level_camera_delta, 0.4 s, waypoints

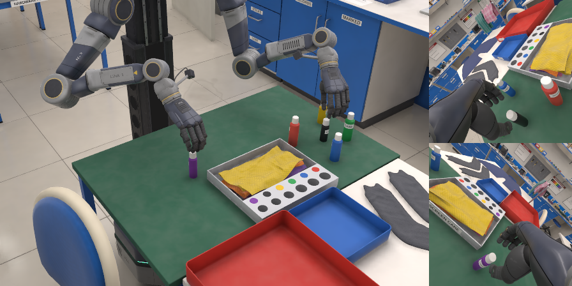R -61 831 1187, 7 99 -8, 70 -10 -71, 46, tips 14 17 124, 21 77 126, 4 78 125, -13 77 122, -28 80 109. L 378 838 1384, 2 99 -10, -18 11 98, 46, tips 15 -16 125, 21 -77 126, 4 -77 125, -13 -77 122, -28 -79 109. Base. Camera 958, 0 57 82, 100 0 0

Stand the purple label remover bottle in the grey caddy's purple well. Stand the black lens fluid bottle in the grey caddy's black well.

R500518498500500500501t501501500i500499500m500500500r500500500l500499500 L500520499500500500499t501500500i500500500m500500500r500501500l500501500 B500500500
